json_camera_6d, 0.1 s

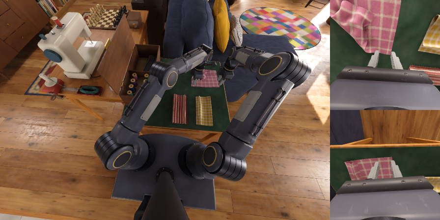R 390 -205 785, 0 43 90, -2 90 -43, 34. L 208 -207 786, 0 43 90, -2 90 -43, 34. Base. Head 6 64. Camera 655, 0 -43 -90
{"right": {"position": [0.390, -0.205, 0.785], "rotation": [1.000, 0.016, -0.009, -0.019, 0.903, -0.429], "gripper": 0.034}, "left": {"position": [0.208, -0.207, 0.786], "rotation": [1.000, 0.018, -0.006, -0.019, 0.903, -0.429], "gripper": 0.034}, "base": [0.000, 0.000, 0.000], "head": [0.101, 1.122]}

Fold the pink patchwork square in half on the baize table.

{"right": {"position": [0.390, -0.198, 0.796], "rotation": [1.000, 0.025, -0.012, -0.027, 0.902, -0.430], "gripper": 0.034}, "left": {"position": [0.208, -0.200, 0.798], "rotation": [1.000, 0.023, -0.016, -0.028, 0.902, -0.430], "gripper": 0.034}, "base": [0.000, 0.000, 0.000], "head": [0.101, 1.122]}
